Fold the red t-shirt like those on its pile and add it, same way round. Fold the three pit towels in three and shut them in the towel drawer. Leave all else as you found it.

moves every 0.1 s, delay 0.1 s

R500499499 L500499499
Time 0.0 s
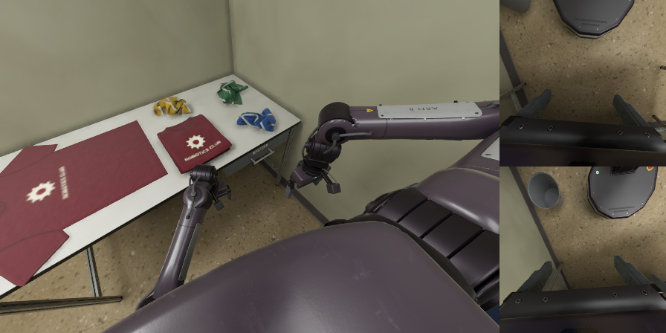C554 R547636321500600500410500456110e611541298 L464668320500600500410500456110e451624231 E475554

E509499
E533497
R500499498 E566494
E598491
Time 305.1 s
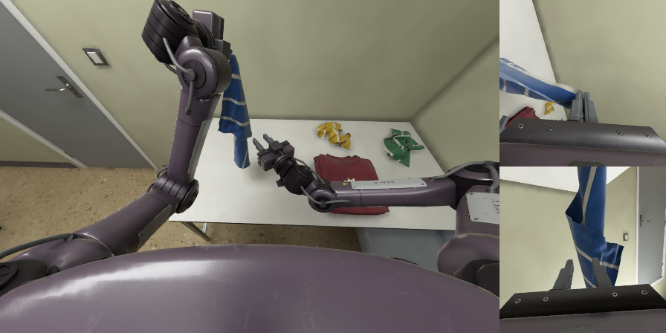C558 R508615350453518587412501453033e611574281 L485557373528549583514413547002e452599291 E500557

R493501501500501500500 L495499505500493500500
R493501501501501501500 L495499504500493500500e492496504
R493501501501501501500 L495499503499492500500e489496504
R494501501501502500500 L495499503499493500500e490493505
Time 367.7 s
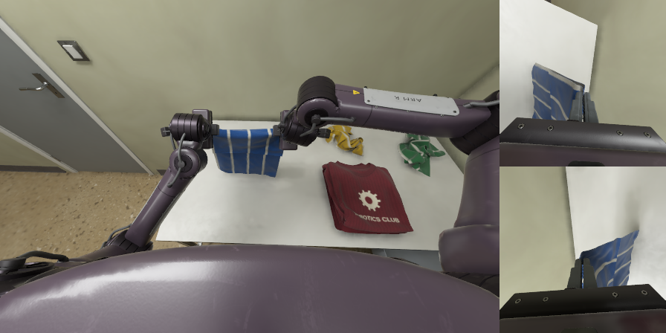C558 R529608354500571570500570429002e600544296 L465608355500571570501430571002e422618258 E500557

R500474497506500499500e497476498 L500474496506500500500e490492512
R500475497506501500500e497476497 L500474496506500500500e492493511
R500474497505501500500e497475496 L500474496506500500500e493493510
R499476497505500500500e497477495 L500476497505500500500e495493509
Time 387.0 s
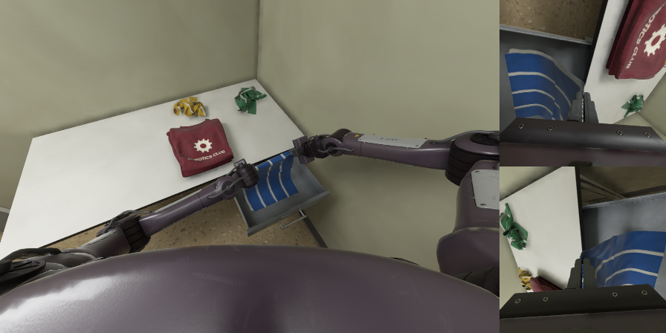C558 R551665373475582552536558427002e606563289 L493666345493583555452448571002e421615265 E500557

L499500500
hold
L499499499
hold
hold
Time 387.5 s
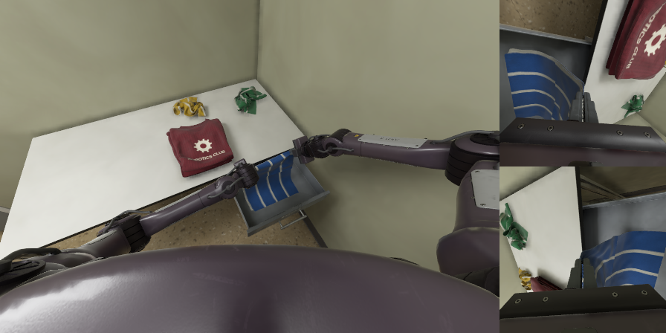C558 R551665373475582552536558427002e607563289 L494666345493583555452448571002e421615265 E500557

hold
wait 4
R497500503 L496500503499500501500
R495501507 L494500508
R494501509 L494501510499500501500
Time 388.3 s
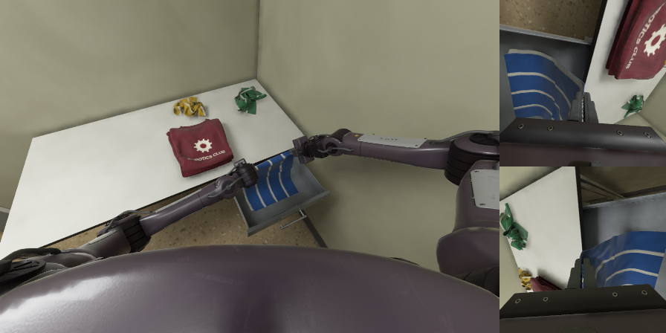C558 R550666375474582552536558427002e605564291 L492666346492583555452449571002e422616265 E500557

R495501509 L493501511500500502500
R494500508 L493500510
R495500507500499499500 L494500510499500501500
R495502507 L495503508499500501500
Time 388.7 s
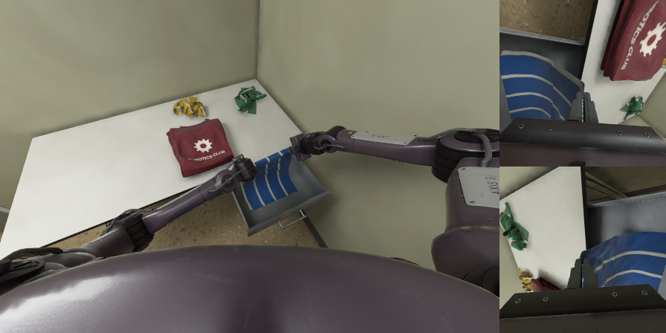C558 R548667378474582552536558426002e602565292 L490667350490583554453448571002e423615266 E500557

R496505506500500500500 L495505506500500501500
R497508504 L496508505500501501500
R498510502 L497510503e506503500
R498511501 L498511502500500501500
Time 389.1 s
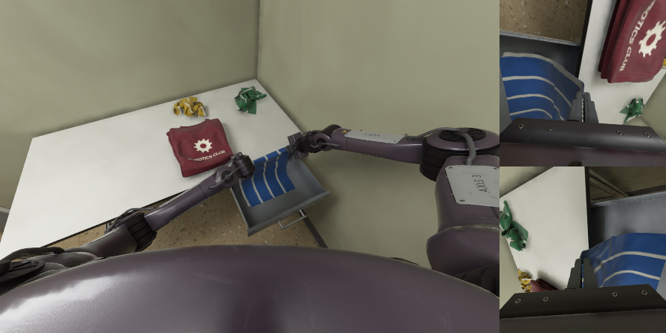C558 R547669381474582551537557427002e599567294 L488669354489584554454448572002e425615267 E500557

R498510501 L498511501
R498511502 L497510502
R498511502 L497512502
R498510502 L497512502499500501500
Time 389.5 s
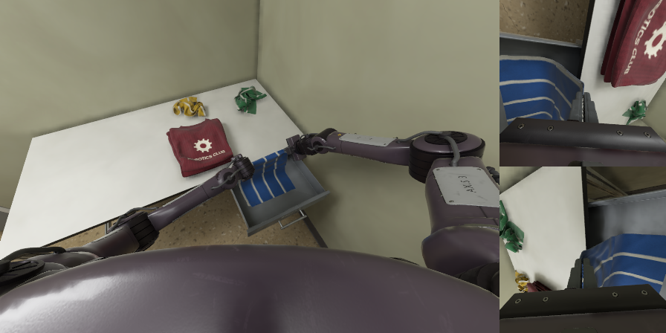C558 R546675383474582551537557427002e595571296 L488675356488584553455448572002e426616267 E500557

R498511501 L498511502
R498511502 L498511502
R498511502 L498511502
R498511501 L498511502500500501500
